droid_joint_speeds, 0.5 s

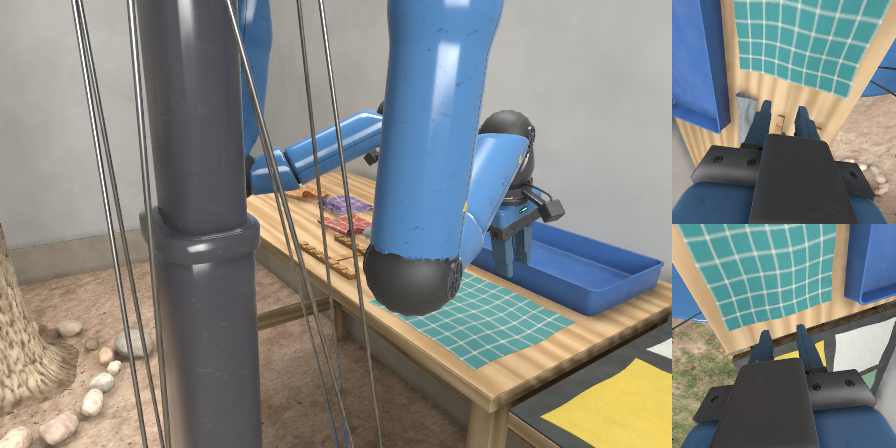R joints -23 -15 130 -6 -100 -69, 366 -119 156, 28 1 -96, 96 0 28, 35. L joints -23 -16 131 -7 -100 -69, 365 121 161, 29 0 -96, -96 1 -29, 35. Torso joints 766. Base. Camera -300 -587 478, 52 79 -32, 84 -55 1

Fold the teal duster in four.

[0.01, 0.00, 0.00, 0.00, 0.00, -0.01, 0.63, -0.01, 0.00, 0.00, -0.01, 0.00, 0.01, 0.63, 0.000, -0.001, -0.015, 0.000]
